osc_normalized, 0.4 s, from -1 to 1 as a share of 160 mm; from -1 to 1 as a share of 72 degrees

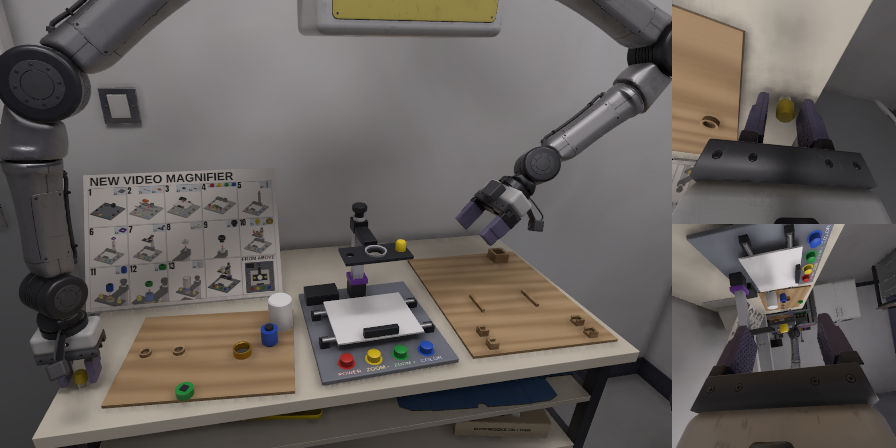R -35 -196 231, -4 71 -70, -100 -4 2, 76. L -46 586 30, 0 0 -100, 2 100 0, 37. Base. Camera -713 288 584, 88 -24 -41, -25 -97 1

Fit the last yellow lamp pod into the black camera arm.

[0.000, 0.000, 0.000, 0.000, 0.000, 0.000, -0.61, 0.004, -0.005, -0.017, 0.000, 0.000, 0.000, 0.64, 0.000, 0.000, 0.000]
